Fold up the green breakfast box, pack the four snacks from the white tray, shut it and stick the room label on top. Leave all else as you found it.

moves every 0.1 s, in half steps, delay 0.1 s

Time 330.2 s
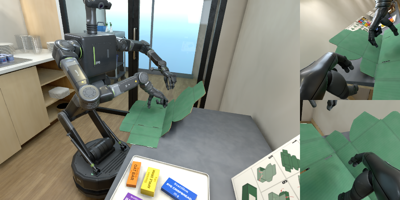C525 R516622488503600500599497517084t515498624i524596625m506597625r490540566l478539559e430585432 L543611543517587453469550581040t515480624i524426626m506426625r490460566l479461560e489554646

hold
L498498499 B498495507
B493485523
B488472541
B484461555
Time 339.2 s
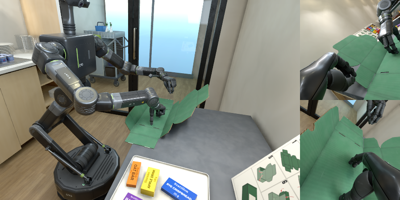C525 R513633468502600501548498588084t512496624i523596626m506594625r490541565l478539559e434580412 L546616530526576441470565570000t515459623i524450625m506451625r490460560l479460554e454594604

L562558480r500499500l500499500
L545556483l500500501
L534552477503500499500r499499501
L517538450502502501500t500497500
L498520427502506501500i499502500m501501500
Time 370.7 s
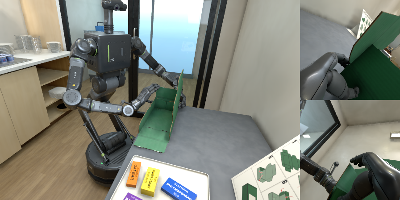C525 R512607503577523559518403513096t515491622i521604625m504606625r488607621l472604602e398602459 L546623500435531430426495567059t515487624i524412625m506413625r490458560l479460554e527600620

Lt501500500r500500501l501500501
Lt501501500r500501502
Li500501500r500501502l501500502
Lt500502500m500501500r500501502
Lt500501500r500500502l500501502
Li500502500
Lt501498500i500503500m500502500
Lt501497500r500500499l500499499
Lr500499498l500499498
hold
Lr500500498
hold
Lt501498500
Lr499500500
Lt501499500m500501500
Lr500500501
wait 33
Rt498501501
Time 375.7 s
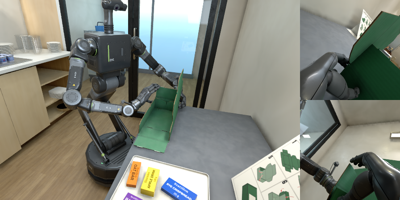C525 R512607503577523559518403513096t515491622i521604625m504606625r488607621l472604602e398602459 L546623500435531430426495567060t515488624i524412625m506413625r490459561l478460555e527600620

hold
hold
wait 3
Rt498503500
hold
hold
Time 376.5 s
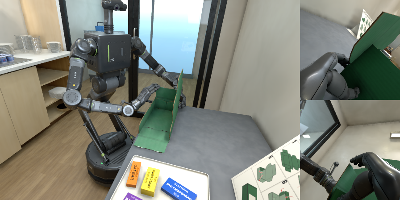C525 R512607503577523559518403513096t516491623i521604625m504606625r488607621l472604602e398602459 L546623500435531430426495567060t515488624i524412625m507413625r490459561l478460555e527600620

Rt497502500
Rt497501500
hold
hold
Li500502500r500500501l501500501
hold
hold
hold
hold
hold
hold
Rt497502500
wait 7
Rt496502500
hold
hold
hold
hold
R501496498500484500500t497505501i500499500m500497500r500496500l500498501
R503492499500470500500t497501500i500502499m500501500r500500501l500501500
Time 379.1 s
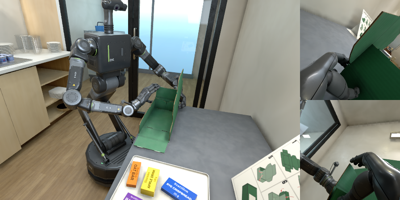C525 R512607503577523559518403513096t515491622i521604625m504606625r488607621l472604602e398602459 L546623500435531430426495567060t515487624i524411625m507413625r490459562l479460556e527600620

R505490498497464501500i500503499m500501500
R504494500494466503500r500502500
R506494505486468509500
R506496510480474512500
R506496514474478516500 Lr500500499
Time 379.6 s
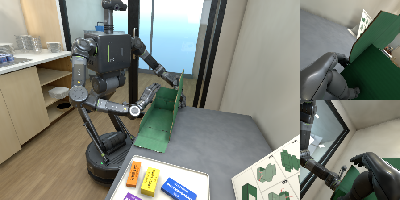C525 R512606504556530577518405524096t515491622i521606624m504606625r488607622l472603603e412592452 L546623500435531430426495567060t515487624i524411625m507413625r490459562l479460556e527600620

R506498514472484515500t497504501i500498501m500498500r500497500l500499500
R502498510479496505500
R498502504488508496500t498507502i500496501m500496500r500496500l500499501
R493504501495512493500
R494504499496512491500t498504502i500497500r500497500l499500500
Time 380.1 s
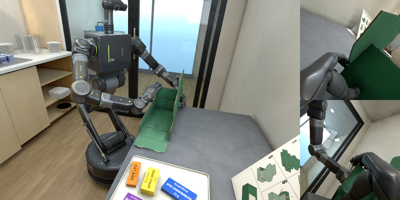C525 R513608506550547573523412541093t516494624i521602625m504603625r488603621l473600605e413586448 L546623500435531430426495567060t515487624i524411625m507413625r490459561l479460556e527600620

R493504501496512491500t499501501i500497500m500497500r500497500
R495504502497514489500t499502500r500497500
R495504497501518489500t499500500m499500500r500496500l500498501
R495504497507520490500t499512501i500494501m500497500r500495500l501496502 Lr500500501
R493504496510524489500t499526501i500486501m500493500
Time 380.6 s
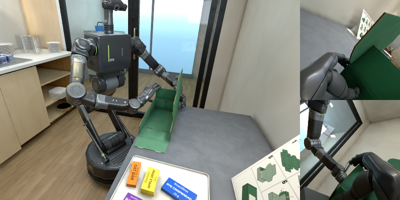C525 R512609506561544566522411540089t517495625i521598625m504600625r488599621l472599605e407590450 L546623500435531430426495567060t515487624i524411625m507413625r490459561l479460556e527600620

R495502497510524489500t499535499i500482501m500490500 Lt500500501
R496500498506516492500t499529497i500485500m500491500
Rt498513497i500494500m500493500r500495501
R500498500t497494500i500503500m500498500r500497501 Lt500498500m500502500
R499500502500500500500t498482501i500503499m500493500r500488500l500488502 L500498500500498500500t500495500i500504501m500503500r500500499l500500499
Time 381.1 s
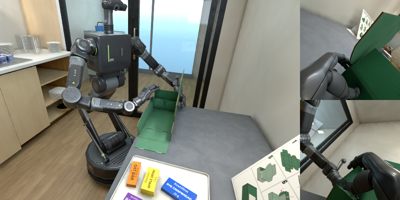C525 R512609505573536558521407531037t517531624i521578626m504588625r488595622l473596607e400597454 L546623500435531430426495567060t515488625i524412625m507414625r490459562l479460556e527600620

Rt498475501i500507499m500499500r500491500l500493502 Lr500499498l500500498
Rt498467499i500511499m500506500r500500499l500501500 Lm500502500
R498502499t499478499i500512500m500510500r499507500l500508498 Lt501498500i500503500
Rt500492500r499508500l501507498 Lt501499500r499501501l500500501
Rt500501501
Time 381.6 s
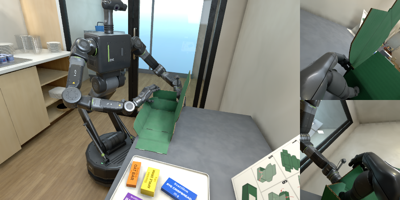C525 R512609505573536558521407531078t515499624i521591626m504591625r488591621l472593608e400597455 L546623500436530430425495566055t514485625i524414626m506417625r490458560l479460554e527600620

Rr500502500l500501500 Lr500501502l500500502
Rt500502500 Lr500500502
Rr501499500
Lr500500501l501501501
Rr500499500 Lr500500501l501501501
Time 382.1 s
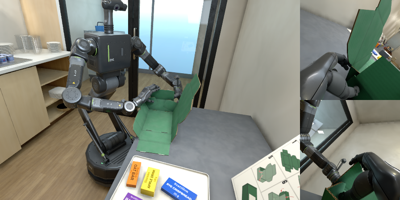C525 R512609505573536558521407531079t515500625i521594626m504594625r487595622l473595607e400597455 L546623500436530430425495566054t515485625i524415626m506417625r490459563l478460556e527600620

R500498500 L500498500r500500501 B499499500
R504498500 L504498500r500500501l500500501 B498498500
R510498503 L511496501t500500499 B496496500
R516498504 L514496503r500500501 B494493500
R521498504 L521498504 B492491500
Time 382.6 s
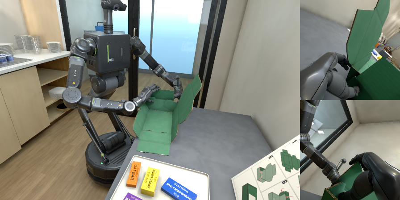C525 R512610505573536558521407531079t515500624i521594626m504594625r487595622l473595607e400597455 L547623500436530430425495566054t515485624i524415626m506417625r490459564l479461558e525600619

R523498503 L523498503 B491490500
R526498502 L526496502 B491489500
R527498505 L528496503 B491488500
R526498502 L528498503 B490489500
R523498503 L525498504 B491490500
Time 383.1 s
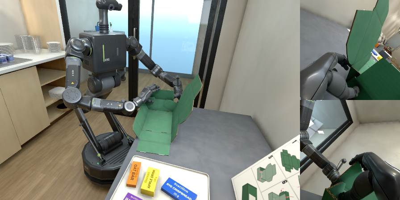C525 R512610505573536558521407531079t515500624i521594626m504594625r487595622l473595607e400598455 L546623500435530430425495566054t515485624i524416626m506417625r490459565l479461558e518600615

R521498504 L521496504 B492491500
R519498503 L518498505 B493492500
R513498500 L512498502 B495494500
R506498501 L506498501
hold
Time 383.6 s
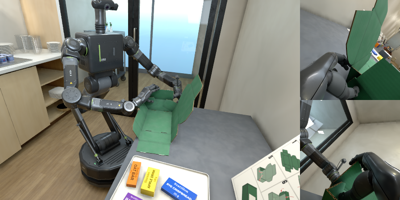C525 R511609505573536558521407531080t515500624i521594626m504594625r487595622l473595607e400598456 L546623500436531430425495566054t515485624i524416626m506417625r490459565l479461558e514600613

hold
hold
hold
R497498501
hold
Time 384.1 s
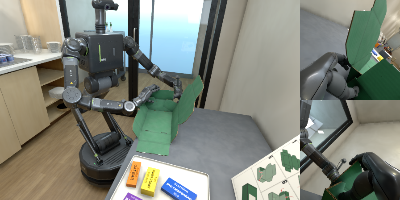C525 R512610505573536558521407531080t515500624i521594626m504594625r487595622l473595607e400598456 L546623500436530430425495566054t515485624i524416626m506417625r490459565l479461558e515600613

hold
R498490499t500496500i500503500m500503500r500503500l499504498 L513500536
R496484498r500504500 L525500569
R496480498r500503500 L527496591t500505501m500499500r500500501l500500501
R497480496t500503500i500498500m500498500r500497500l500501500 L516488590t500498501i500502500m500503500
R497478485t500504501i500499500m500499500 L509480590t500491500i500507500m500509500
